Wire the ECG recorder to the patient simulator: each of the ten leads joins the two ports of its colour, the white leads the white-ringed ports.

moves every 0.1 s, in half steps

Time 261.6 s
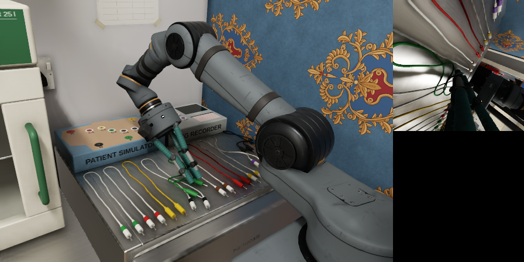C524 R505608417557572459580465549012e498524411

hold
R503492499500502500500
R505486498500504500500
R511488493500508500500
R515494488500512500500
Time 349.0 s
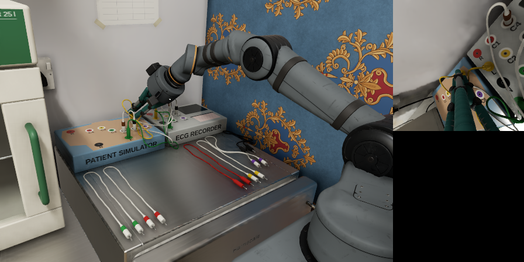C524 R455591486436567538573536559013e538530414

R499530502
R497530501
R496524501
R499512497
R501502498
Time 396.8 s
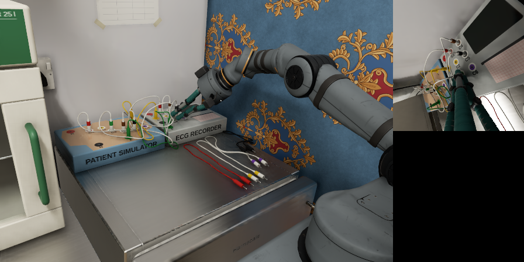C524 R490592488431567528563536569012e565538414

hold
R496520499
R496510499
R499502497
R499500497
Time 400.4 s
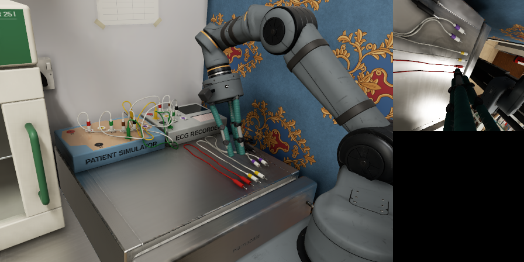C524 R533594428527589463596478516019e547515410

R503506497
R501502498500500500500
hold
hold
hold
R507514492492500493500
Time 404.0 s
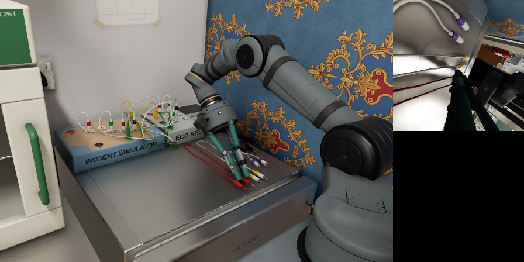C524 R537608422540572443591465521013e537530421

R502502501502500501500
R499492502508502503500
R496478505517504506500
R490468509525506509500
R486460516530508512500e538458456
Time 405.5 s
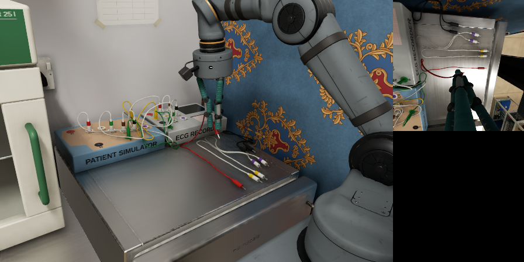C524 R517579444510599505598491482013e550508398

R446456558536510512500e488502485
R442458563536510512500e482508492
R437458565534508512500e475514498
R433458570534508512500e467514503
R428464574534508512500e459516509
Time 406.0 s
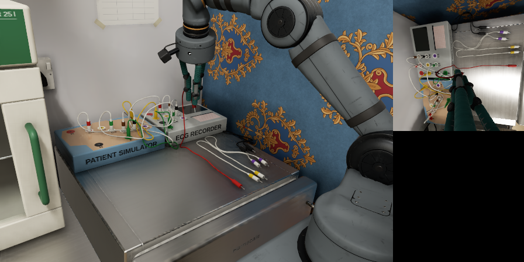C524 R501567461501593536596509473013e543510397

R426468578533508514500e454522516
R424474579530508512500e448532522
R424482579528508510500e438538527
R424498578527506507500e438542525
R427514576523504508500e438550532
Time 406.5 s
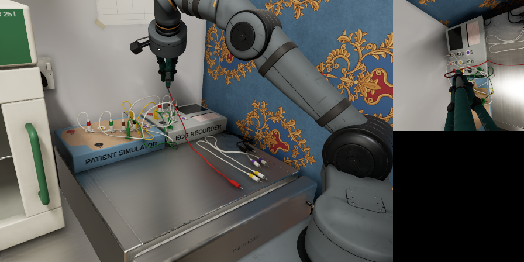C524 R481561482497581559592526470012e527518404

R433536572521504507500
R442560563519504507500
R458572543517502506500
R476576528513502505500
R488566515508500503500
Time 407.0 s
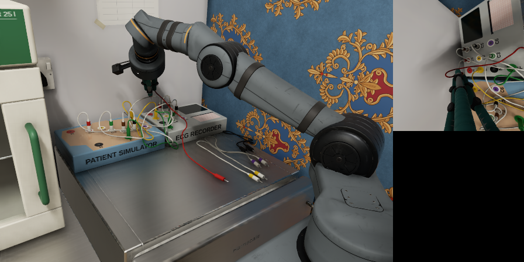C524 R467576497495571571589535471012e516535409

R495554507
R499538502
R500524500500500500500
R503512499
R502506501
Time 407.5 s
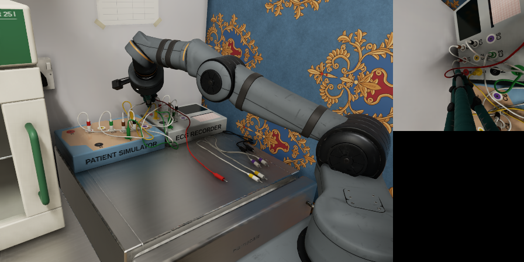C524 R466585498495570572589536472013e516541409

hold
R500502500
hold
hold
hold
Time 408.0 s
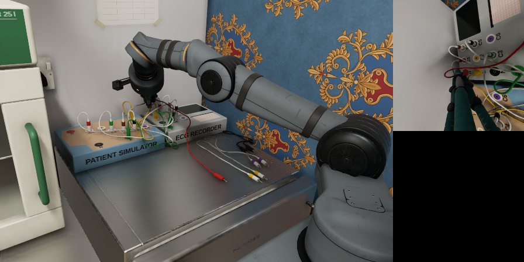C524 R466585498495570571589536472013e516541409

hold
hold
R500506500501500504500
R500512500502500507500
R500514500
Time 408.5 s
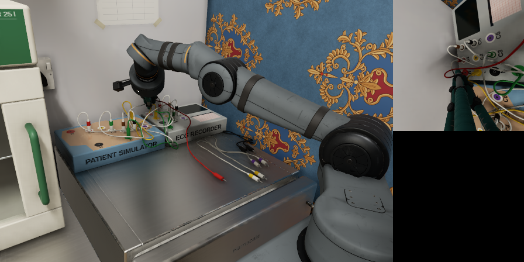C524 R466587498493569572588538472013e517542409

R500514500501500503500
R500514500
R500512500
R500510500
hold
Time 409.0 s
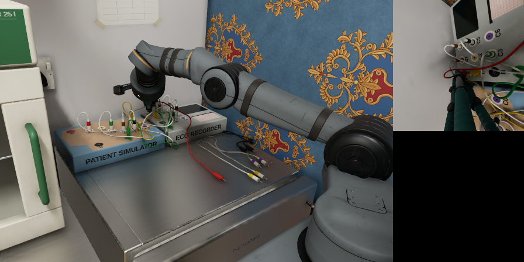C524 R466589498492568573587540472013e518545409

hold
R500516500
R500526500
R498530499
R498528499
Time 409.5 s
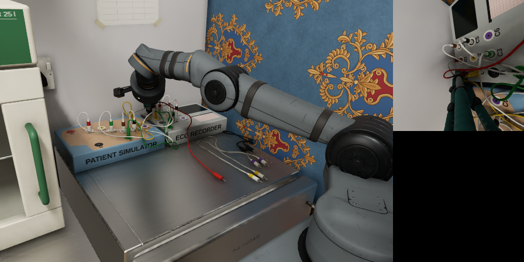C524 R466591498492567574587540473013e518546408

R500530500
R503528503
R501522503
R499520502
R499510502
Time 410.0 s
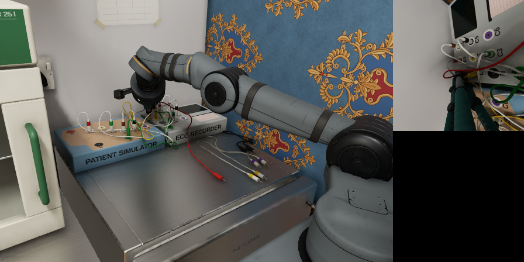C524 R466592498492567574587540473013e518547409

R500502500
R501500498
hold
hold
hold
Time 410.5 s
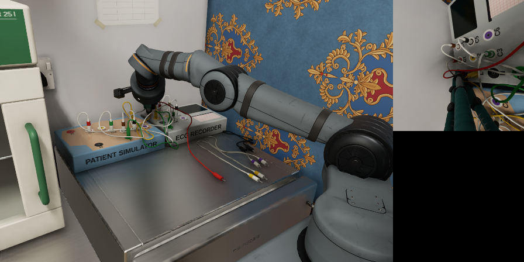C524 R466592498492568573587540472013e518546409

hold
R501500498498500499510
R501500498498500499507
hold
hold
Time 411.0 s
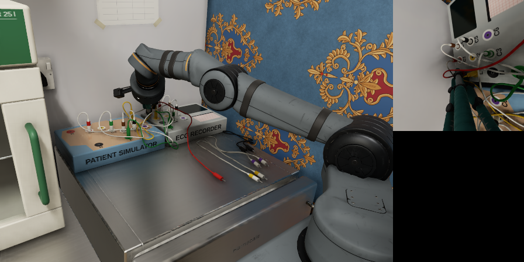C524 R466592498492569572588539472020e518545409

hold
R503488492
R505474480498498499500
R509460467489494496500
R514452454476490490500
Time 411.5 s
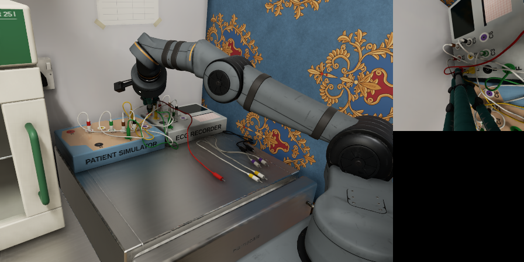C524 R468584491492575565590534472020e520536407

R522452442469488487500
R527458433469486487500e514434496
R537466430469486487500
R543474430467488484500
R547482432467488484500
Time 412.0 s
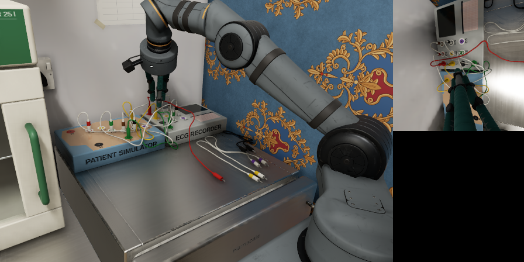C524 R477575474495590543596517477020e524522406

R548490428467486486500
R554498430467486486500
R558504431467488484500
R557512433467488484500
R556516435467486484500
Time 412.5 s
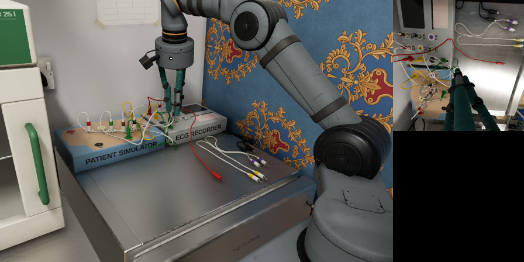C524 R491576455503599515599499488020e531513405

R560520436467486484500
R558526437469488485500e515500505
R558532442467488484500
R558538444467486486500
R552542448467486486500
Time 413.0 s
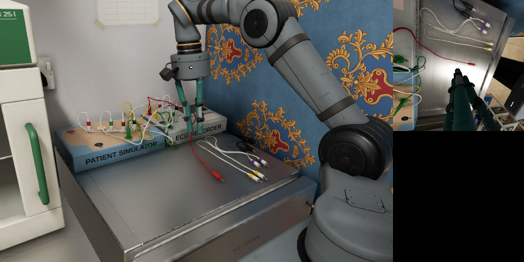C524 R507584439515598487599486503020e536511406

R545542454467488484500
R534540463469488485500
R526538475469486485500
R517530482475490487500
R508520490486494493500
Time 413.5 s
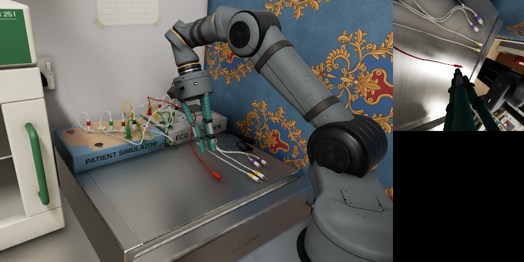C524 R514594431529589465595477519020e531517413

R504510495492496497500
R503504497
R500504500
hold
hold
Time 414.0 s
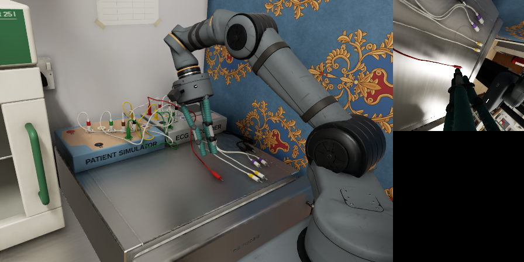C524 R514595431530588463595477520020e529519414

R506514494492506493500
R513530487483510488500
R513540487478512484500
R513538487476514483500
R510534489480512485500
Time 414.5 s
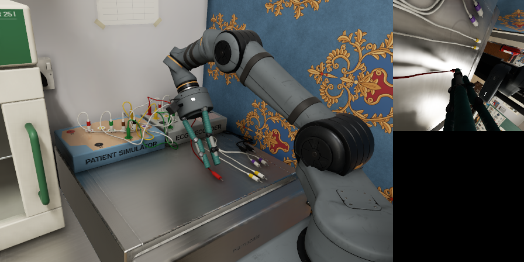C524 R518603428535576445594468515020e524528422

R510532491487508489500
R504526495493504495500
R503518497
hold
hold
R500508500500500500490
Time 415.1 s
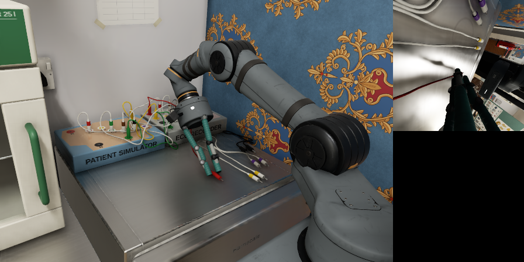C524 R518608427536572440593466514020e522534425

R500508500500500500490
R500508500500500500490
R502506501500500500491
R503504499500500500493
R503504499500498500493
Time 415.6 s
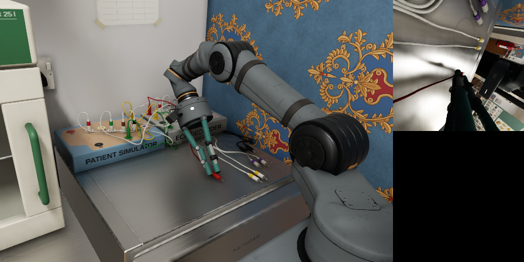C524 R518608427536572440593466514013e522535425

R503504499500498500493
hold
R502502501502500501500
R499488504508498507500
R495470507514496513500e529464478
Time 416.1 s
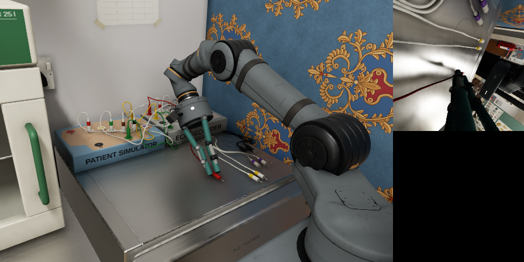C524 R518607427535574443593467515013e523533424

R490450511521496518500
R484438516524496523500
R475430517526494524500
R469428517526494524500
R462428519524494523500
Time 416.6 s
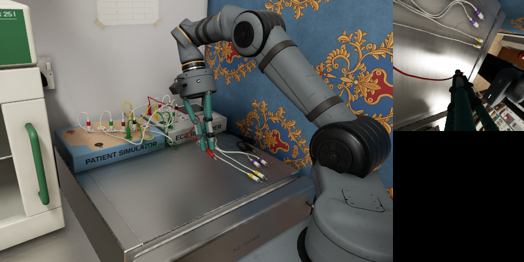C524 R513590431520591464598484514013e534516413

R457428521524494523500
R448430522526494524500
R442434522526494524500
R433436521526494524500
R426438523526494524500e495488479
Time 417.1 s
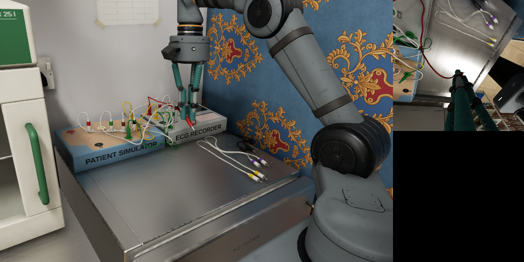C524 R498571437500599488598502518013e537506404

R419444525526494524500e492496480
R411448526528494524500e482498483
R404456526526494524500
R400464525526494524500
R399472524524494523500
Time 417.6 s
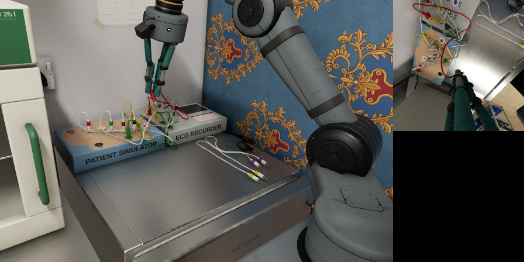C524 R473557444480597511595517526013e530506400

R397480523524494523500
R396492525523494521500
R395502523523494520500
R395514523523496521500e461546497
R400524520521496520500
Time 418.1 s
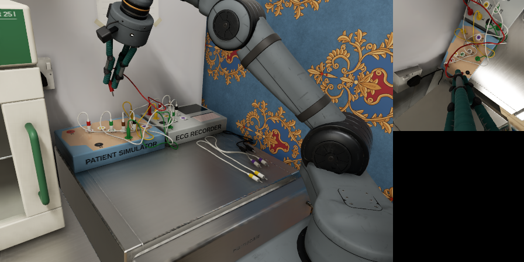C524 R445556450462588529590528535012e518514399

R404538520519496519500
R409552519517494519500
R419564519518496517500
R429574516516496516500
R445576511516496514500
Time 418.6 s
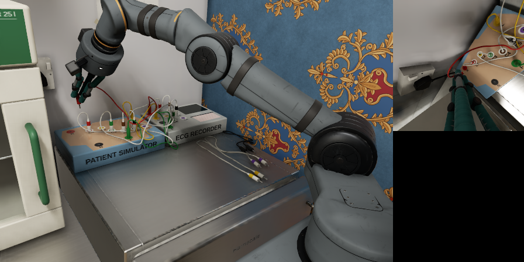C524 R421570455448576540584534543012e509530399

R463572508514496513500
R479558505
R488548504
R492534504
R497520501
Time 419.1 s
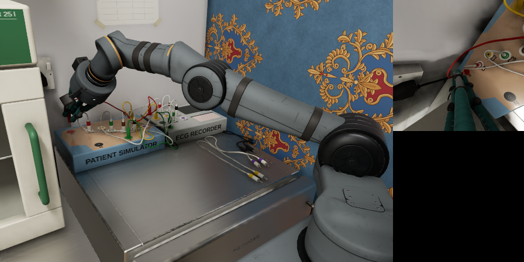C524 R414584456443570544581536547013e508542398

R502510501
R502506501
hold
hold
R500500500502500501500
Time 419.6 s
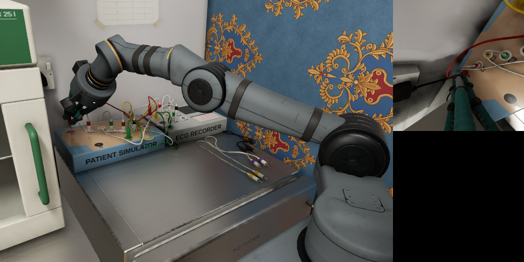C524 R415585456443570544581536547013e508543398

hold
hold
hold
R500506500497500503500
R499512502495500509500
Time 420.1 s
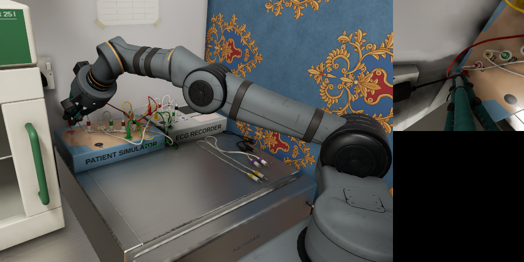C524 R415586457442569543580538546013e509543398

R499514502
R500512500
R498512499
R500512500
R502510501
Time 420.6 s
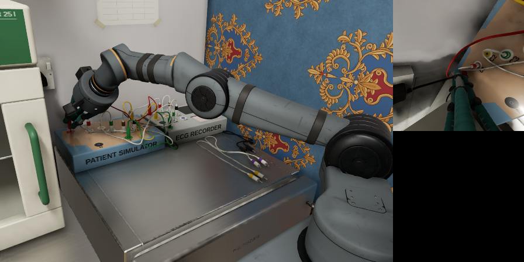C524 R414589457440568543579540546013e510546399

hold
hold
R499516502
R499526502
R500530500
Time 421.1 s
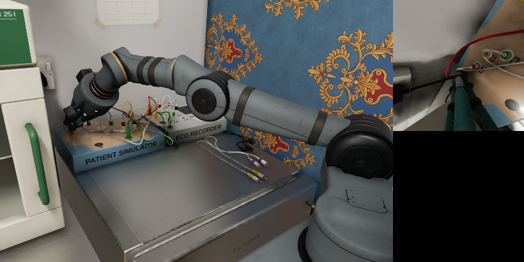C524 R414590457440567543578541547013e510547399

R501530498
R502530501
R501530504
R499524504
R497520503
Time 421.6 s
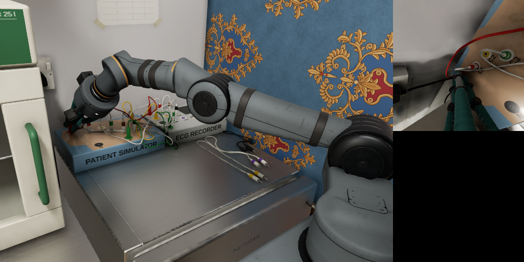C524 R414592457439567543578541547013e511549398

R499510502e492502504
R499502502e495496502
R500500500
hold
R502500501
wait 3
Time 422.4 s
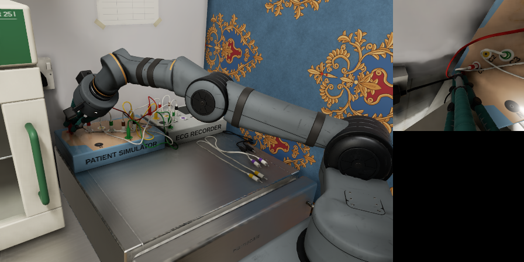C524 R414591457440568543579540546013e510548399

R500500500498500499510
R500500500498500499507
hold
hold
R508490496
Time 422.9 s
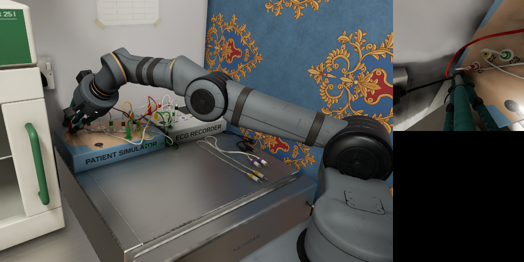C524 R414591457441569542579540546020e510548399

R518476491
R538462483496502494500
R558452478486502485500
R576452476481504481500
R589460476480504478500
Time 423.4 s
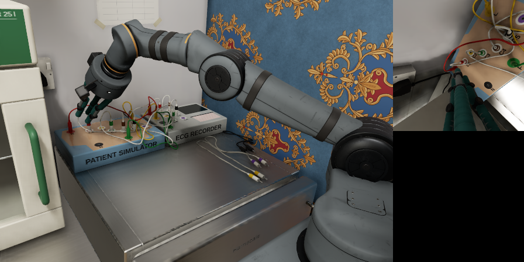C524 R429580452449578536584537540020e516536397

R597468476480504478500
R602476480480504478500e536450506
R604484481478504478500
R605488483478504478500
R606494486479504476500
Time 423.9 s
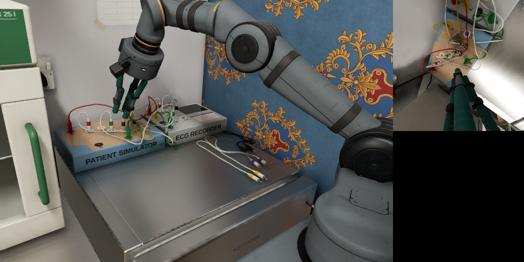C524 R457575446466591523591527532020e528522397

R608498487479504476500
R608502487478506478500
R610506487478506478500
R608508489478504478500
R606512488480504478500
